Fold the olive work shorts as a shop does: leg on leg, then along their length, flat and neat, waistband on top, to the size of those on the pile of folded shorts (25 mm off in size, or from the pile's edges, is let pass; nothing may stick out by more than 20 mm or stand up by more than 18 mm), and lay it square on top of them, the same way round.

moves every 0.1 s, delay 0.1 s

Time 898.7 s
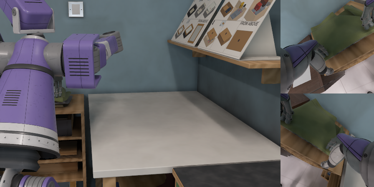C513 R393595662503598478484522596055t515512625i521582625m504582625r488582621e468527629 L346595654504597478516477404054t515488624i521419626m504419625r488418622e290517598

R500500500500500500500
R500498500i500499500
R500492500
R500485502e500489499
R500482503e500488498
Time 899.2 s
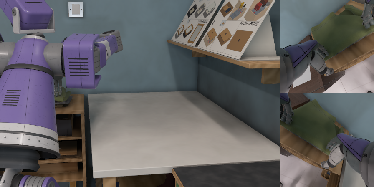C513 R393592662504597478484523596055t515512625i521582625m504582625r488582621e468526629 L346595654504597478516477404054t515488624i521419626m504419625r488418622e290517598

R500483504e498491499
R500489507500499500500e499495499 Le499504500
R498494510500498500500
R497497513500497500500
R495497516500497500500
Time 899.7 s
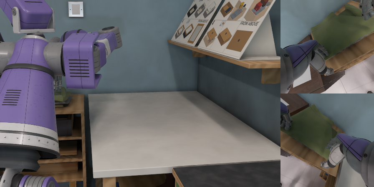C513 R392586666504597478482522596054t515512625i521581625m504582625r488582621e467522629 L346595654504597478516477404054t515488624i521419626m504419625r488418622e290518598

R494498520500497500500
R492498523500497500500
R491498526500497500500
R490498528501497500500
R489499529501497500500
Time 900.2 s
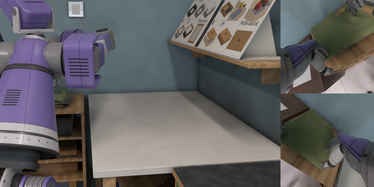C513 R389585678506597478476523594054t515512625i521581625m504582625r488582621e460524630 L346595654504597478516477404054t515488624i521419626m504419625r488418622e290518598

R489500530
R489500531501498501500
R489500530501497501500e467514500
R490500527501498500500e464513497
R492500522501499500500e464509496
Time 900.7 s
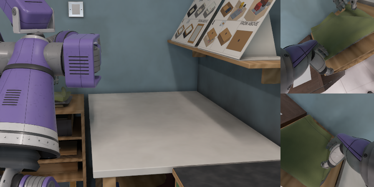C513 R383584695506597478472523593054t515512625i521581625m504582625r488582621e444530631 L346595654504597478516477404054t515488624i521419626m504419625r488418622e290518598

R495500511501499500500
hold
R500500501
hold
hold
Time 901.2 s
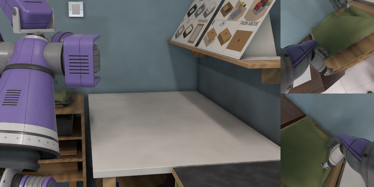C513 R381584699507597478471523593054t515512625i521581625m504582625r488582621e434532630 L346595654504597478516477404054t515488624i521419626m504419625r488418622e290518598

R500502500
R501504501
R502506501
R502506501
R502507501
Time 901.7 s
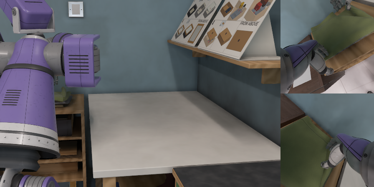C513 R382586699507597479471522593054t515512625i521581625m504582625r488582621e434533630 L346595654504597478516477404054t515488624i521419626m504419625r488418622e290518598

R503507501
R503508501
R504508501
R505508501
R505507501
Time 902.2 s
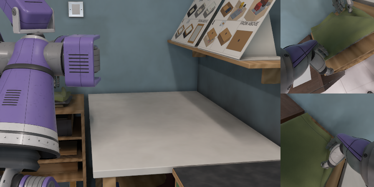C513 R383590700507597479471522593054t515512625i521581625m504582625r488582621e436535630 L346595654504597478516477404054t515488624i521419626m504419625r488418622e290518598

R505507501
R506508501500501500500
R507508501501501500500
R508507501501501500500
R509505501501501500500
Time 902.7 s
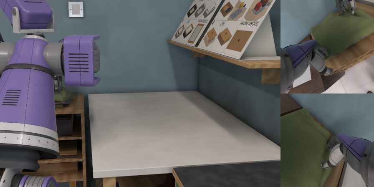C513 R387595700506598479472522593054t515512625i521581625m504582625r488582621e439537631 L346595654504597478516477404054t515488624i521419626m504419625r488418622e290518598

R509505501
R509504502501501501500
R509504501501501501500
R510503501502501500500
R509503501
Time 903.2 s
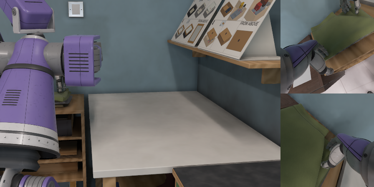C513 R391597701505598481473519594054t515512625i521581625m504582625r488582621e445538631 L346595654504597478516477404054t515488624i521419626m504419625r488418622e290518598

R508502501501501501500
R509503502501501501500
R509503502
R507503501502500500500
R507502501502501500500
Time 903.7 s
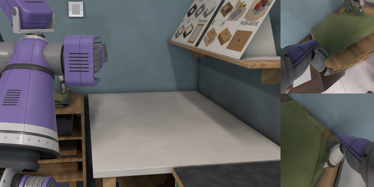C513 R396598702504599484474517595054t515512625i521581625m504582625r488582621e451539632 L346595654504597478516477404054t515488624i521419626m504419625r488418622e290518598

R506502500501501501500
R506502501501501501500
R505503501i500501500
R503502500501500500500
hold
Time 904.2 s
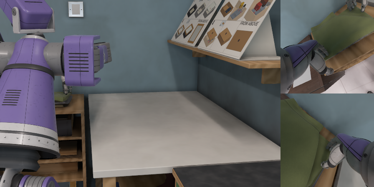C513 R399599702503599486475514596054t515512625i521581625m504581625r488582621e455539631 L346595654504597478516477404054t515488624i521419626m504419625r488418622e290518598

hold
hold
R501502500500501501500
R502502500500501502500
R502502500501501504500m499500501
R502503500501501505500
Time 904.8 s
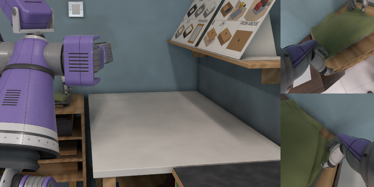C513 R399599702502599487475513596054t515512625i521581625m504581625r488582621e457539631 L346595654504597478516477404054t515488624i521419626m504419625r488418622e290518598

R502503500501501505500
R502504500501501506500
R503504500501501506500
R502505500502501505500
R502505500501501505500
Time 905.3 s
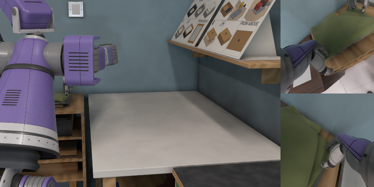C513 R399600702491599491475507597054t515512625i521581625m504580625r488582621e463541631 L346595654504597478516477404054t515488624i521419626m504419625r488418622e290518598

R502505499500501505500m499502501
R502505499500501505500m499503501
R502506500500501504500
Rm499503501
Rm499504501
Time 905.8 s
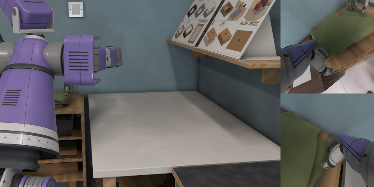C513 R399600702482598494476501597054t515512625i521582625m504580625r488582621e468543630 L346595654504597478516477404054t515488624i521419626m504419625r488418622e290518598

Rr500501501
hold
Rm499505501
hold
hold
Rm498505502
Rr500501500
Rm498506502
R501505500r500501499
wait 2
Rm499507502
hold
R501503500
R501500500499500499500
R501496500
R501492501500501499500
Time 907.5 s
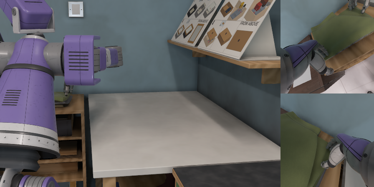C513 R399600702482598494476501597055t515512625i521582625m504582626r487582621e468543629 L346595654504597478516477404054t515488624i521419626m504419625r488418622e290518598

R499488500500501498500r500499500
R498486499499500498500t500504500i500498500m501499499r500496500
R498486499499500498500t501510499i500495499m501495498
R499485500499500497500t500499500i500499500m501498499r500501500
R498484499499501497500t500496500i500502500m500496500
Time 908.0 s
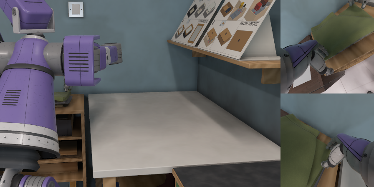C513 R399594702485599494477503597051t515516624i521580625m504585626r487579621e468539630 L346595654504597478516477404054t515488624i521419626m504419625r488418622e290518598

R497484499499501497500m500498500
R497485498499501497500t500498500
R497485498498501497500
R497486498498501497500
R496488498499500497500
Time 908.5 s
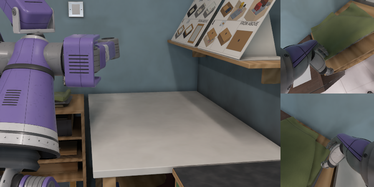C513 R398585701491599492479506598054t515512624i521581625m504582625r487582621e464533630 L346595654504597478516477404054t515488624i521419626m504419625r488418622e290518598

R496489498500500498500
R497491498499501498500
R498494498
R499497499500500499500
hold
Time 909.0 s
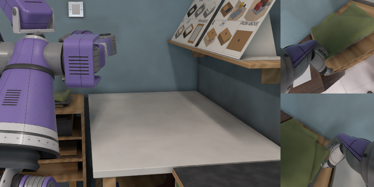C513 R397580700494599490481509598054t515512624i521581625m504582625r487582621e461529631 L346595654504597478516477404054t515488624i521419626m504419625r488418622e290518598

hold
R498503501 L500497500
R496505501 L500493500
R495506502 L500491500
R495506502 L500491500
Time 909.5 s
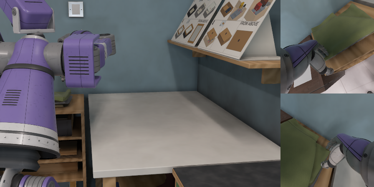C513 R396581700495599490480509598054t515512624i521581625m504582625r487582621e460530631 L346593654504597478516478404054t515488624i521419626m504419625r488418622e290517597

R495507502500499500500 L500491501
R494508502 L500491501
R494508502500500499500 L500492501
R494508502500500499500 L500492502
R494508502 L499494505501500500500
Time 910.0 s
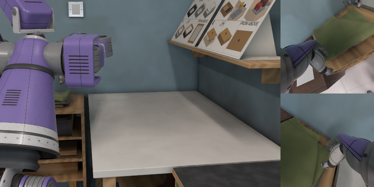C513 R393585701496599490480509598054t515512624i521581625m504582625r487582621e456532631 L346588654504597478516477404054t515488624i521419626m504419625r488418622e290516596

R495508502 L498495509502501500500
R496508502 L497496515502501501500
R496508502500499499500 L496496522502501501500
R498508502 L495497529502501500500
R499508502 L493497533502502500500
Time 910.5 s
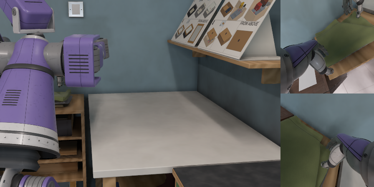C513 R390589702497599490479509597054t515512624i521581625m504582625r487582621e452535632 L344586661503598480515480403054t515488624i521419626m504419625r488418622e291514598

R499509501501500500500 L492497537503502500500
R500509501501500501500 L492498537503501500500
R500508501 L492498536503501501500
R500508501 L493499534503501501500
R500508500501500501500 L493500532503502500500
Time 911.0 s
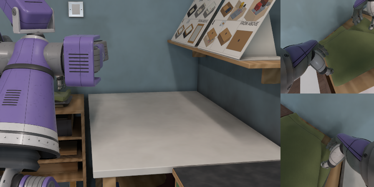C513 R390594703496599491479508597054t515512624i521581625m504582625r487582621e452537632 L340584681502599484512484402054t515488624i521419626m504419625r488418622e298512606

R501507500 L493502530503502500500e509507513
R501506501 L493503531503501500500e511508515
R501505501 L494504530502501500500e513508516
R502504501500500501500 L494505528502502500500
R504503501 L494506525503502500500
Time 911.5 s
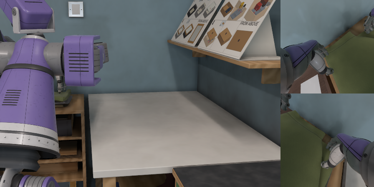C513 R390597703495600491479507597054t515512624i521581625m504582625r487582621e452539632 L337585698501599488509488401054t515488624i521419626m504419625r488418622e304515615

R506502501501500501500 L496506519
R507502501 L497507513502501501500
R508502502 L498507507
R507501502500500501500 L499507504
R507501501 L500507502
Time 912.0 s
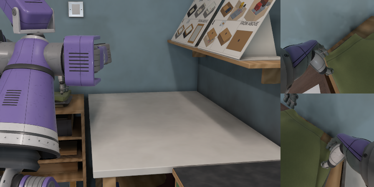C513 R393599704494600492479506597054t515512624i521581625m504582625r487582621e455540631 L335589707500600491506491401054t515488624i521419626m504419625r488418622e309519620

R507502501501500501500 L500508501
R506502501 L499508501
R506502501 L499507501
R505502501500500501500 L500507501
R505502501r500500501 L500508501
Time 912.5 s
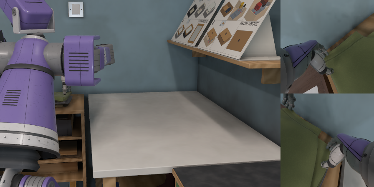C513 R397599705492599493479505598054t515512624i521581625m504582625r488582621e459541631 L334593708500600491506491401054t515488624i521419626m504419625r488418622e310521621

R505502501 L500508501
R505502501 L500508500
R505502500 L500507500
R505502500501500501500 L500507500
R504503501 L500506501
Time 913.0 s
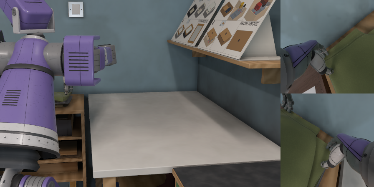C513 R399600705491599494478504598054t516512624i521581625m504581625r488582622e461541631 L334597708500600491506491401054t515488624i521419626m504419625r488418622e310523622

R504503501m500500501 L500505501
Rt498500500 L500503500
L500502500
hold
Rt497501499m499501500
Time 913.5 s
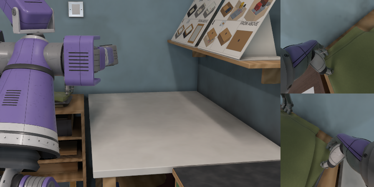C513 R400600705490599495478503598055t516511625i521582625m505581625r488582622e463541631 L334599708500600491506491401054t515488624i521419626m504419625r488418622e311524622

hold
Rt497502500
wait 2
Rm499501501 Li500500499
Rt497502500 Lm501499500
hold
Rm499502500
Lm500499500
hold
Rt499501500 Li500500501
hold
Rm500501501
hold
Lm499500501
Rt499501499
Rt500501499
Lm500499500
Rm500502501
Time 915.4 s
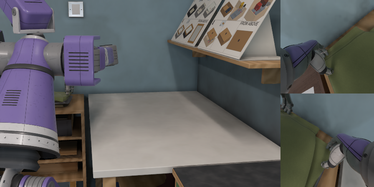C513 R400600705490599495478503598054t515513624i521582625m504581625r488582622e463541631 L334599708500600491506491401054t515488624i521419626m504419626r488418622e311524622

Rt499500500
Li499500500
Rm500502500
hold
Rt499500501
hold
Rm499502501 Li501500500
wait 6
Rt499501499
hold
hold
hold
hold
Lm501499500
Rm499502500 Li500500499
hold
Lm500499500
Rt500501500
Rt500501501
Li499500501
hold
Rt499501500
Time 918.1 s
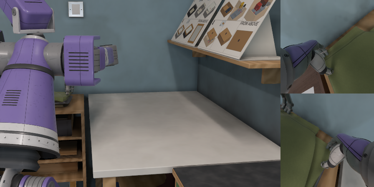C513 R400600705490599495478503598054t515512625i521582625m504582625r488582622e463542631 L334599708500600491506491401054t515488624i521418625m504418625r488418622e311524622

Rm500502501 Lm499499500
hold
Ri500499501 Lm499500501
Li501500500
hold
Rm499501501 Lm500499500
hold
Ri500500499 Lm501499500
hold
hold
Rt499500499
Rm500502500
hold
Rt499501500
hold
hold
hold
Lm499499500
Li499500500
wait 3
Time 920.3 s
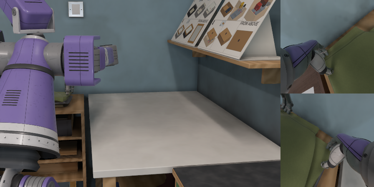C513 R400600705490599495478503598054t515512624i521581625m504582625r488582622e463541631 L334599708500600491506491401054t515488624i520419625m503418625r488418622e311524622

R500498500 L500497501
R501494500i500500501 L500493501m501500500
R501490500500500499500 L500489500i501500500
R500487500m500499500 L500487499
R499486500500500499500t501499501i500500499 L500486499
R499486500t501499500 L501487499
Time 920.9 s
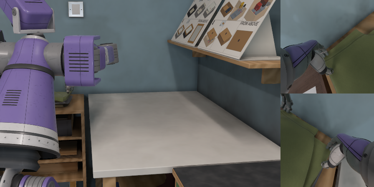C513 R401596705491599495478503598054t514513624i521581626m504583626r488582622e463539631 L334595708500600491506491401054t515488624i521419625m504418625r488418622e310522621

R499486499499501499500 L501487498
R500486498499501498500 L501487497500499500500
R500487495 L501487495
R499486493499500499500 L502487493499499500500
R499487491499501498500 L503487491
